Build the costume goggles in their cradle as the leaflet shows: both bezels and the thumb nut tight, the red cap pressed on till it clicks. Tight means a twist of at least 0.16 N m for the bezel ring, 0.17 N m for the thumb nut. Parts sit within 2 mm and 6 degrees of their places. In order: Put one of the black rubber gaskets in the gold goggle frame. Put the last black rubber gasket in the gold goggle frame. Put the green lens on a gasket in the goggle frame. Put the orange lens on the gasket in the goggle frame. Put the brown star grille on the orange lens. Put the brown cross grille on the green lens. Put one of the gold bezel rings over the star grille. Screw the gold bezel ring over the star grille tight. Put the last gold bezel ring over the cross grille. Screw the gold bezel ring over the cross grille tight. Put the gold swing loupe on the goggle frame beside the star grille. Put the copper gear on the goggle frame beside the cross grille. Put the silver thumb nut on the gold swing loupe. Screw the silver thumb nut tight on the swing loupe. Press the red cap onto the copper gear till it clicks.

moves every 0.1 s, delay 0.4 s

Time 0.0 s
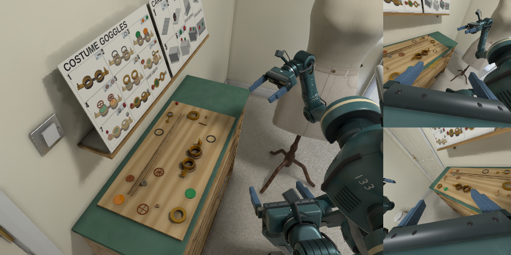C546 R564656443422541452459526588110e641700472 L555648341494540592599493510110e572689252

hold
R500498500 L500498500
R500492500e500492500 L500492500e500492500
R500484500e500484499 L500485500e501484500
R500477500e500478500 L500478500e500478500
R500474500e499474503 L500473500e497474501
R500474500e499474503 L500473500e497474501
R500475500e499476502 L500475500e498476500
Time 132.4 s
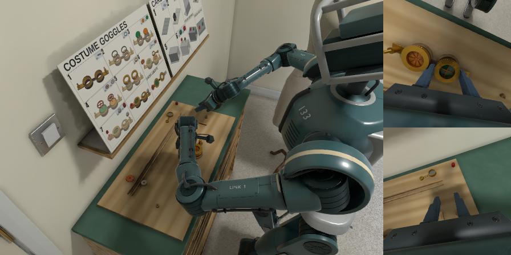C546 R508709487438573530544501590034e604648506 L497719413500600500467500406058e504656338

L500500500501556500500
L500500500501555500500
L500500500501555500500e497491502
L500501500500555500500
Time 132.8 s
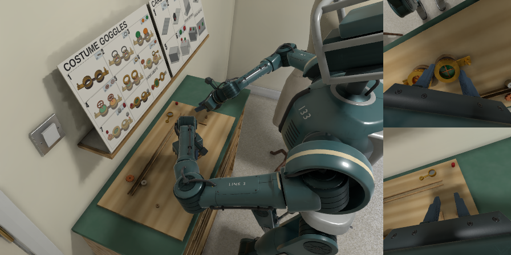C546 R508710487438573530544500590034e604648506 L497719413501600500409500458058e503653339

L500501500500555500500
L500501500501555500500
L500501500501556500500
L500501500501556500500e498492502
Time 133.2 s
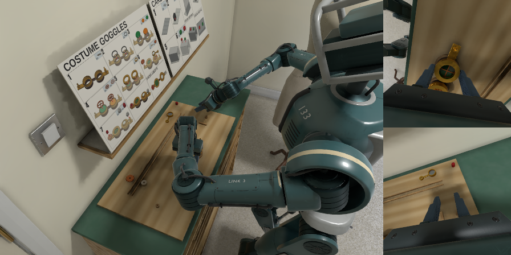C546 R508710487438573530544500590034e604648506 L497719413501600500403501526058e502649339

L500500500501555501500
L500500500501555501500
L500500500500556500500
L500501500500555500500
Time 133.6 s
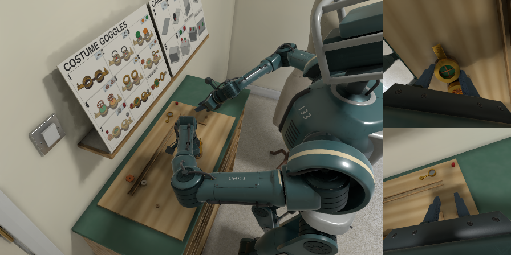C546 R508710487438573530544501590034e604648506 L497719413501600500452501587058e501647340

L500500500501555500500
L500500500501555500500e498493501
L500500500501543500500
L500500500500523500500
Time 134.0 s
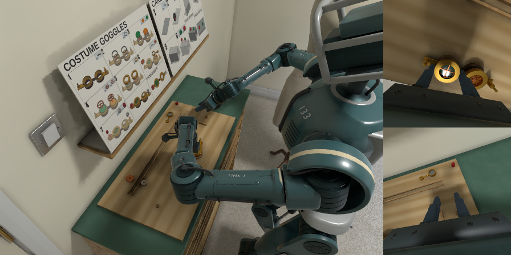C546 R508710487438573530544501590034e604648506 L497719413500600500528500596058e500644341

hold
hold
hold
L500500500500500500509
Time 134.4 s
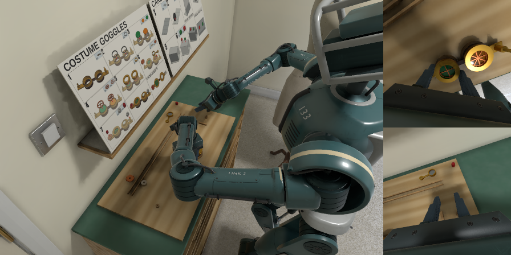C546 R508710487438573530544501590034e604649506 L497719413500600500590500543058e500642341

hold
hold
hold
L500494500
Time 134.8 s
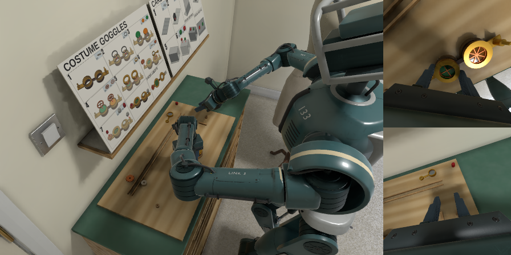C546 R508709487438573530544501590034e604649506 L497719413500600499593500537058e500642341

L501482500501500500500
L500478500501488500500
L500487500500467500500
L500497500500450500500e500500499
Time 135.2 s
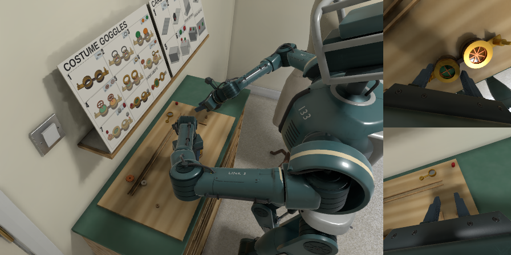C546 R508710487438573530544501590034e604649506 L497719413500600499593500537067e500642341

L500501500500445500500
L499500500500445500500
L500500500500444499500
L500500500500444499500e501505500
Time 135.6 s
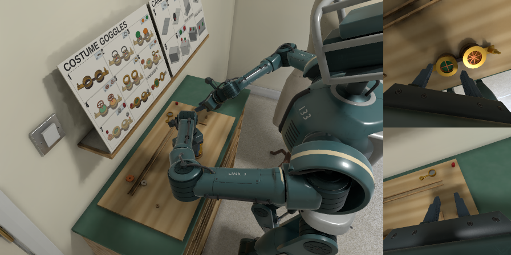C546 R508709487438573530544501590034e604649506 L497712413500600500577500564067e499640340

L500501500499445500500
L500500500499446500500
L501500500499445500500e501504500
L500500500500445500500
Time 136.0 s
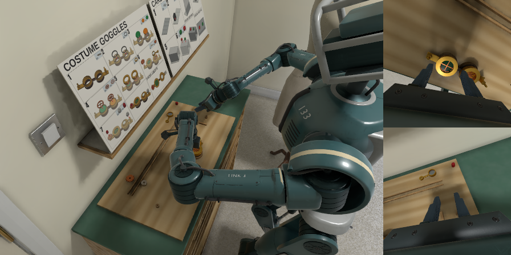C546 R508710487438573530544501590034e604648506 L497712413500600501508499600067e499642339

L500500500500444500500
L500500500500445500500
L500500500499444500500e501503500
L500500500499445500500
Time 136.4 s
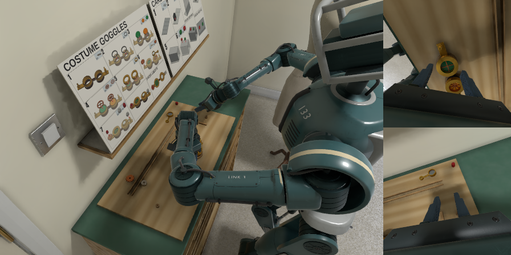C546 R508710487438573530544501590034e604648506 L497713413499600500434500576067e500644339

L500500500500445500500
L500500500500445500500
L500500500500444499500
L500500500500444499500e502506499
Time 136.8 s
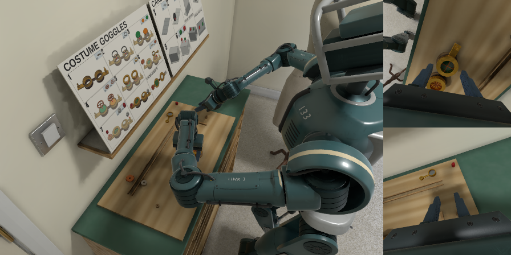C546 R508710487438573530544501590034e604648506 L497713413499600500401499515067e501646339

L500500500500445500500
L500500500500445500500
L500501500500445500500
L500500500500445500500e502506500
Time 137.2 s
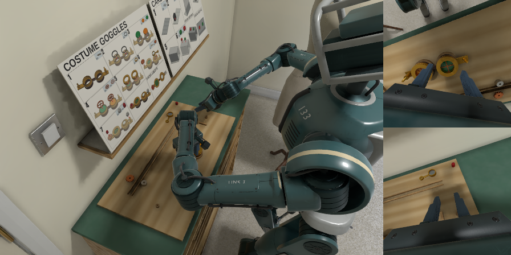C546 R508709487438573530544501590034e604648506 L497712413500600499427500432067e502649339

L500500500499445500500
L500500500500445500500
L500500500500445500500
L500500500500445500500
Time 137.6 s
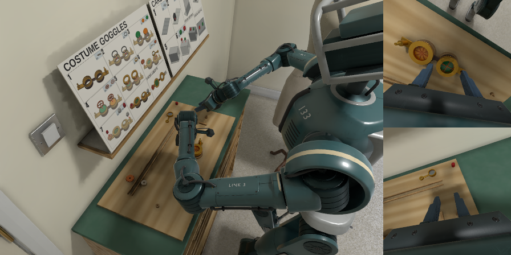C546 R508710487438573530544500590034e604648506 L497713413500600500498500400067e503653338

L500500500500446499500e504508500
L500504500500457500500
L499509500500478500500
L501514500
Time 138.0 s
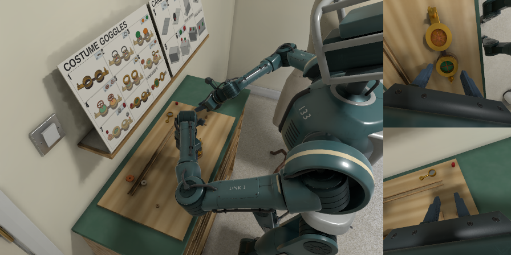C546 R508710487438573530544501590034e604648506 L497712413500600500570500429067e504656338

L500516500500500500500
L500512500
L500506500
hold
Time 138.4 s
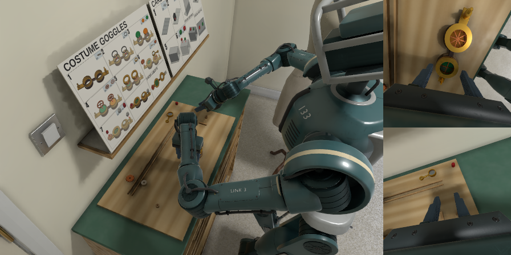C546 R508709487438573530544501590034e604648506 L497715413501600500595499470067e506660338

hold
hold
L500500500500500500489
hold
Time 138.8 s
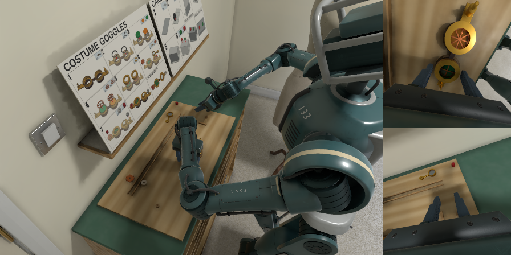C546 R508710487438573530544501590034e604648506 L497719413501600500595500470067e507662338

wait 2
L500500500500512500500
L500500500500533500500
L500500500501549500500e494489500
L500500500501555500500
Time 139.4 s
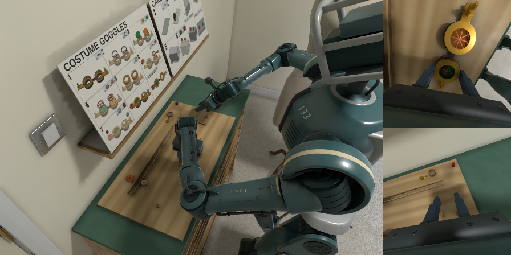C546 R508710487438573530544501590034e604648506 L497719413501600500595500470058e507662338

L500500500501556501500
L500500500501556501500
L500500501501555500500e495490501
L500501501501555500500
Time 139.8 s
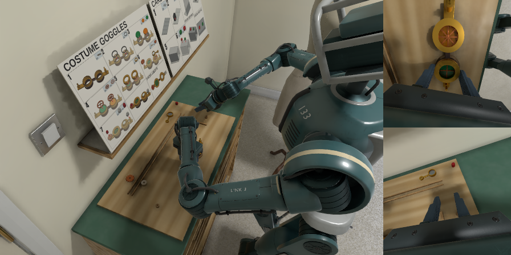C546 R508710487438573530544501590034e604648506 L497719413501600500576499435058e506660338

L500501501501555501500
L500500500501556501500
L501500500501555500500e497491501
L501500500501555500500
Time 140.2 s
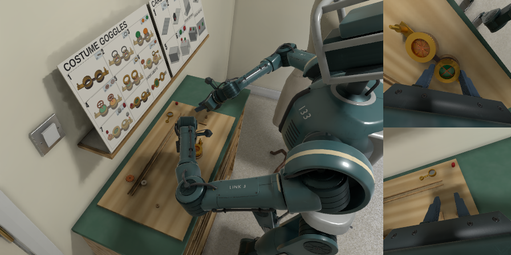C546 R508710487438573530544501590034e604648506 L497719413501600500505500400058e504656338

L501500500501555500500
L500500500501556500500
L500500500501556500500e497491502
L500500500501556500500
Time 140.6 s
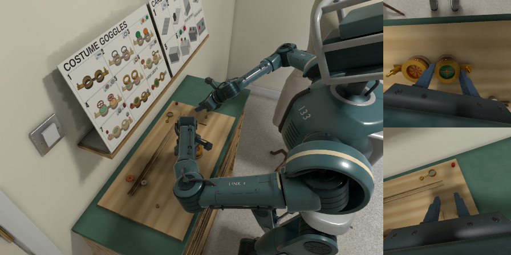C546 R508709487438573530544500590034e604648506 L497719413500600500432500426058e503652339

L500500500500555500500
L500500500500555500500
L500500500501555500500
L500500500501555500500e498493502
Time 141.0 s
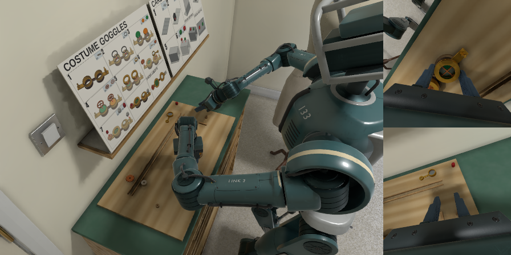C546 R508709487438573530544500590034e604648506 L497719413500600500400500498058e502649339

L500500500501556500500
L500500500501556501500
L500501500501555501500
L500501500501556500500e498492503
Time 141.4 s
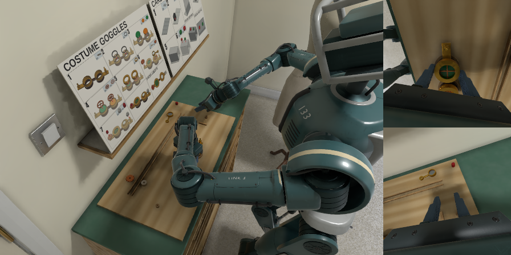C546 R508710487438573530544501590034e604648506 L497719413501600500429500570058e501647340

L500501500500556500500
L500500500501556500500
L500500500501556500500
L500500500501555500500
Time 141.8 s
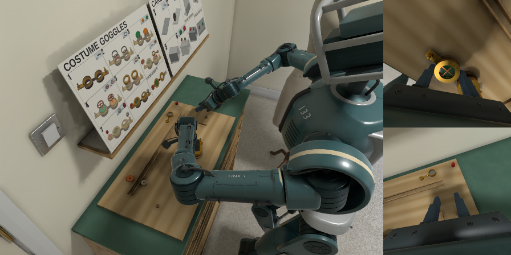C546 R508710487438573530544501590034e604648506 L497719413500600500491500600058e500645340

L500500500501544500500
L500500500501523500500
hold
hold
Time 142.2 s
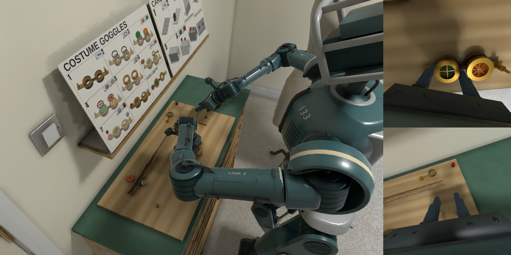C546 R508710487438573530544501590034e604649506 L497719413501600500572500569058e500642341

L501500500500500500509
hold
hold
hold
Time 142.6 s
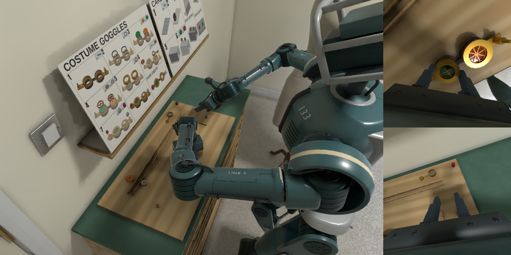C546 R508709487438573530544501590034e604649506 L497719413500600500594500535058e500642341

L499498500
L499488500e498490498
L500477500500496500500
L500482500500479500500
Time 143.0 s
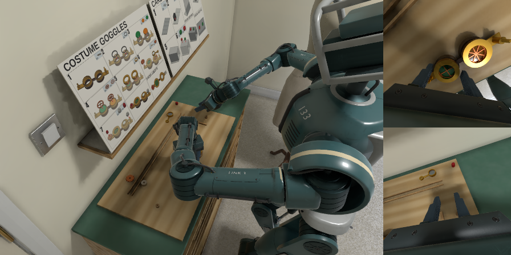C546 R508709487438573530544501590034e604649506 L497719413500600500594500535067e500642341

L500493500500460500500
L500500500500449500500
L500500500500447500500e500502499
L500500500500447500500
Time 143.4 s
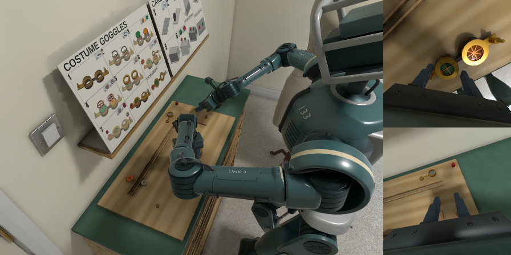C546 R507709487438573530544501590034e604648506 L497715413500600500593500537067e499639341

L499499500500448500500
L500500500500448499500
L500500500499447500500e501503501
L500500500499448500500
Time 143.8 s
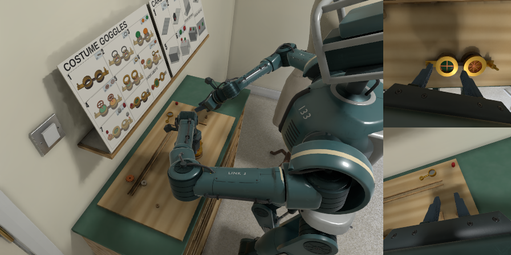C546 R508710487438573530544501590034e604648506 L497713413500600500551500586067e499639340

L500500501500447500500
L500501500500448500500e500502500
L500500500500448500500
L500499500500447500500
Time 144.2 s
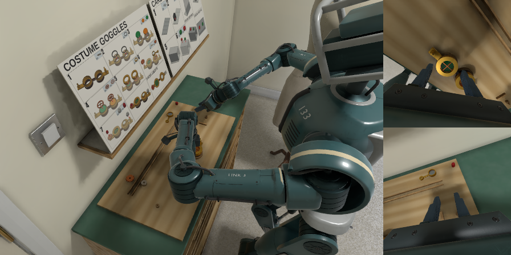C546 R508709487438573530544500590034e604648506 L497713413500600500479500598067e499641339

L500500499500447499500
L500500500500448499500
L500502500499451500500
L500506500499468500500e502504502
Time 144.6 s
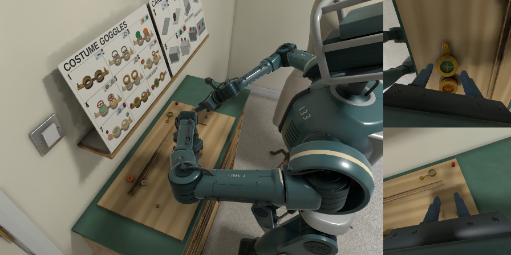C546 R508710487438573530544501590034e604649506 L497713413499600500417499556067e499642340

L501512500e502504502
L500515500e502505502
L500516500
L500509500
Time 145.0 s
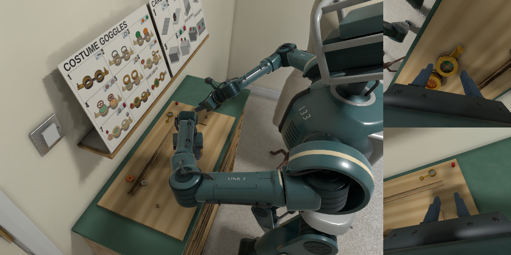C546 R508709487438573530544501590034e604649506 L497713413500600500401500486067e500646339

hold
L500500500
hold
L500500500500500500487
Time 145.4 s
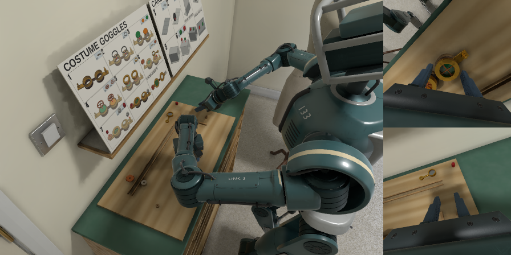C546 R508710487438573530544501590034e604648506 L497718413500600499403500475067e501648340

hold
hold
hold
hold
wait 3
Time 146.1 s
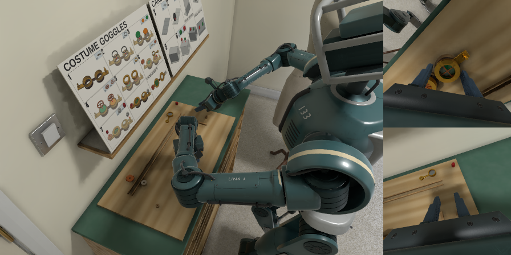C546 R508710487438573530544501590034e604648506 L497719413500600499403500475067e501648340

L500500500500503500500
L500500500500521500496
L500500500500540500500
L500500500501550500500
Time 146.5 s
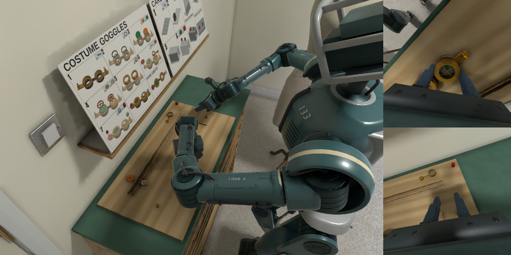C546 R508710487438573530544501590034e604648506 L497719413500600499403500475057e501648340

L500500500501552500500e498493501
L500500500500552500500
L500500500500552500500
L500500500500553500500
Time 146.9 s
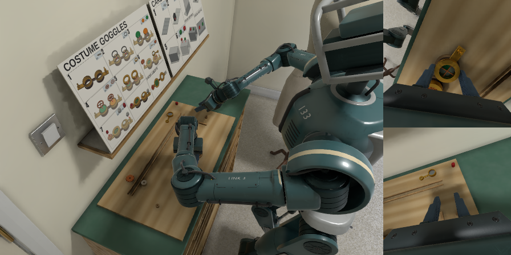C546 R508710487438573530544501590034e604648506 L497719413500600499401500513057e501647340

L500500500500553500500e498493502
L500500500500552500500
L500500500500551500500
L500500500500543499500
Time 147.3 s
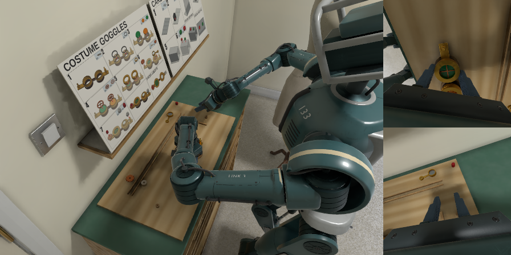C546 R508710487438573530544501590034e604648506 L497719413500600500437500577057e501645341

L501500500500534499500
L501500500500530500500
L501500500500529500500e499494501
L501500500500529500500
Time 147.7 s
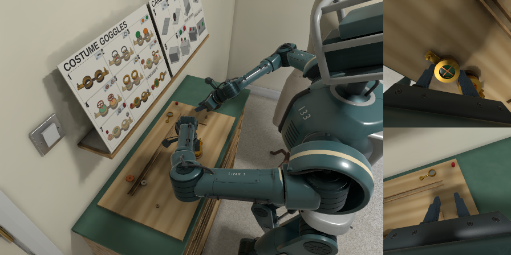C546 R508710487438573530544501590034e604649506 L497719413500600499504501600057e500643341

L500500500500528500500
L500500500500519500500
L500500501500508500504
hold
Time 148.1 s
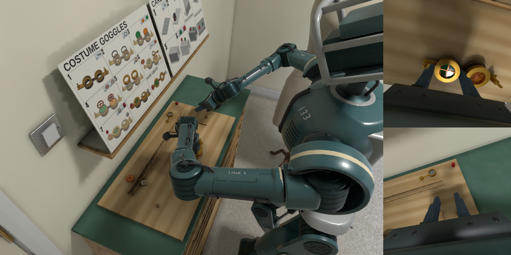C546 R508710487438573530544500590034e604649506 L497719413500600499544501590059e500642342

hold
hold
hold
hold
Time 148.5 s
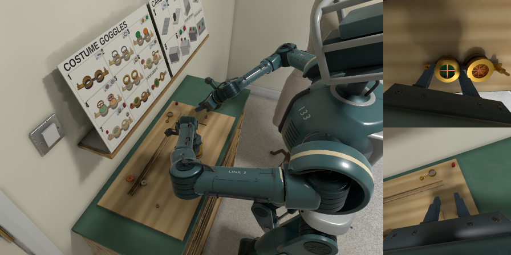C546 R508709487438573530544500590034e604649506 L497719413500600499561501579057e500641342

L500500500500501500514
L500500500500501500507
hold
hold
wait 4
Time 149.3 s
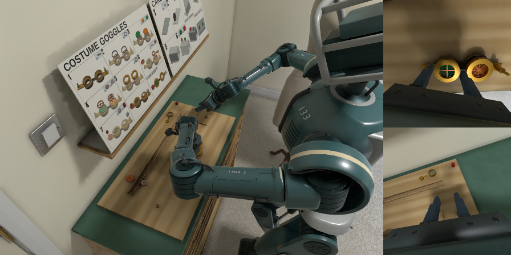C546 R508710487438573530544501590034e604649506 L497719413500600499562501578064e500641342

hold
hold
L500500500500500500503
hold
L500493500
L500480500
L500477500
L500487500
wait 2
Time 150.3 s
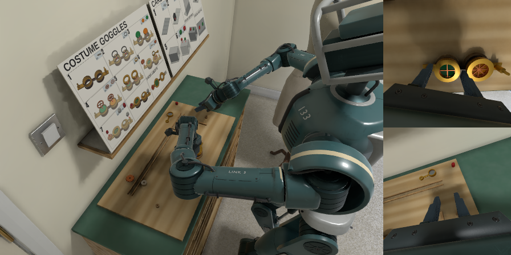C546 R508710487438573530544501590034e604649506 L497718413500600499562501578067e500641342

hold
R491501498500503499500 L495495495501499502485
R481503497500507499500 L489491488503497505500
R469505495500512499500 L480492479505495510500
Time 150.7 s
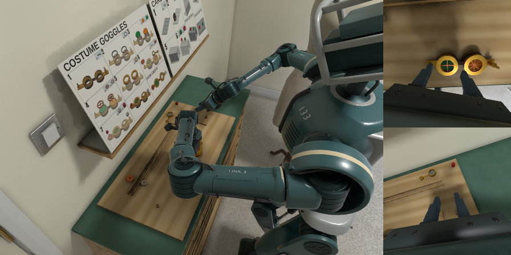C546 R508710487438573530544501590034e604649506 L497712413500600499562501578067e499638341

R463506494500515499500 L475497472506494513500
R459506493500517500500 L472500469507494514500e498493462
R458506492500517500500 L470501467507493514500e500493460
R459506492501517501500 L470501467507493515500
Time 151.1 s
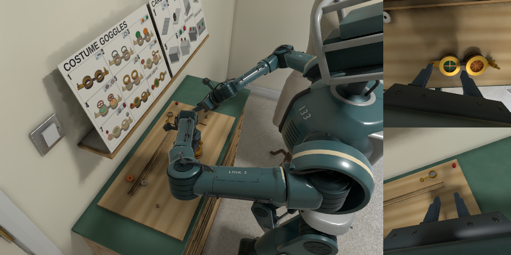C546 R504710486440573533548500588034e600650504 L495710411496600501561502580067e498636337

R460507493502516501500 L471501467508494515500
R465505494502514502500 L472501468508494514500
R472504495502512502500 L471501468509494514500
R480503497502509501500 L471502468509494514500
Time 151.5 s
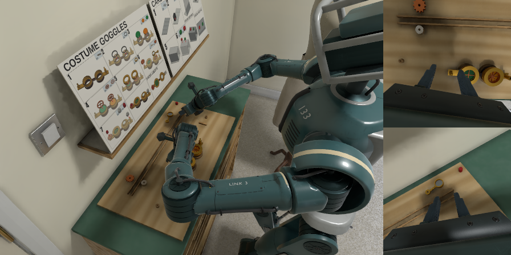C546 R487713484450574545567500574034e580656493 L484710398476597509552505585052e497633322

R487502498501505501500 L472501469509494513500
R493500499501502501500 L475501472508495512500
L479500478507496510500
L485500484505497507500
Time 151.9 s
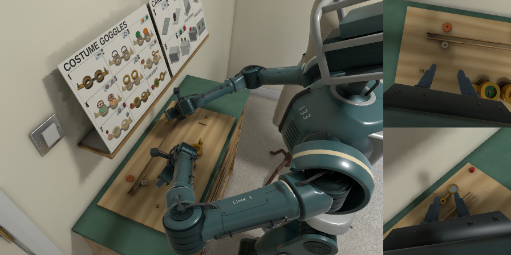C546 R474715481458572555580500560034e563659477 L473710386458589516544505589052e500634305

R500501501 L490500489503498505500
L495500495
L498500498501500501500
hold
